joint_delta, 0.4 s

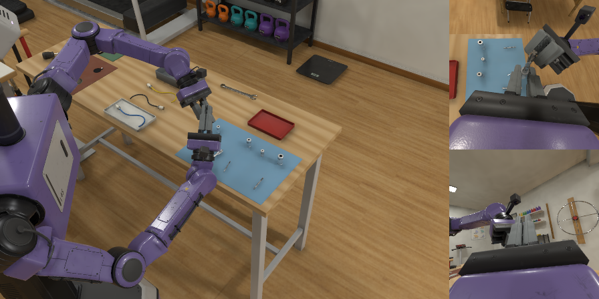R joints 40 -3 125 70 16 -48 50, 524 199 246, 18 72 66, 97 -25 0, 6. L joints 120 77 60 114 110 52 -51, 524 219 184, 37 -65 -66, -87 -50 1, 16. Torso joints 692. Camera 490 -774 1030, 6 71 -70, 99 -11 -3

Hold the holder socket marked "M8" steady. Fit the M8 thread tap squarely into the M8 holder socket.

R494497497479506474503494 L500500500500500500500484
